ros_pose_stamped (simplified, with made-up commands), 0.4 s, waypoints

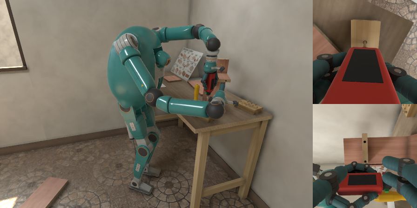R 535 -202 978, 9 100 0, 2 0 -100, 44, tips 0 -31 145, 12 30 146, -12 30 146. L 457 -99 965, 1 0 -100, -54 -84 -1, 35, tips 0 25 144, 12 -27 146, -12 -27 146. Base. Camera 517 -1191 1325, -30 86 -41, 94 33 1
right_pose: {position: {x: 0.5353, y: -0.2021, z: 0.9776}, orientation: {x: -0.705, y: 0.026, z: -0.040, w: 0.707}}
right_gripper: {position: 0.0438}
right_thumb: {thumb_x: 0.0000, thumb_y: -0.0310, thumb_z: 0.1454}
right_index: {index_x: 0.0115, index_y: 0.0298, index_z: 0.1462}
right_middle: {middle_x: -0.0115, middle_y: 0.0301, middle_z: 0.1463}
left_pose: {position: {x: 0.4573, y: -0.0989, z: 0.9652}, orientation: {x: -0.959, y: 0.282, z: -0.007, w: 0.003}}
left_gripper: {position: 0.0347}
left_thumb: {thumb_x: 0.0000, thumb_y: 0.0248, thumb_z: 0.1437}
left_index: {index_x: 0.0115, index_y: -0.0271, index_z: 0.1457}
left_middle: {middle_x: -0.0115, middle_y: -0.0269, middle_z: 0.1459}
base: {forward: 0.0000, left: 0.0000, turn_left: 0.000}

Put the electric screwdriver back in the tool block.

right_pose: {position: {x: 0.5352, y: -0.2021, z: 0.9778}, orientation: {x: -0.705, y: 0.025, z: -0.040, w: 0.707}}
right_gripper: {position: 0.0441}
right_thumb: {thumb_x: 0.0000, thumb_y: -0.0311, thumb_z: 0.1454}
right_index: {index_x: 0.0115, index_y: 0.0299, index_z: 0.1461}
right_middle: {middle_x: -0.0115, middle_y: 0.0302, middle_z: 0.1462}
left_pose: {position: {x: 0.4569, y: -0.0986, z: 0.9417}, orientation: {x: -0.959, y: 0.282, z: -0.007, w: 0.002}}
left_gripper: {position: 0.0197}
left_thumb: {thumb_x: 0.0000, thumb_y: -0.0194, thumb_z: 0.1175}
left_index: {index_x: 0.0115, index_y: 0.0114, index_z: 0.1292}
left_middle: {middle_x: -0.0115, middle_y: 0.0124, middle_z: 0.1274}
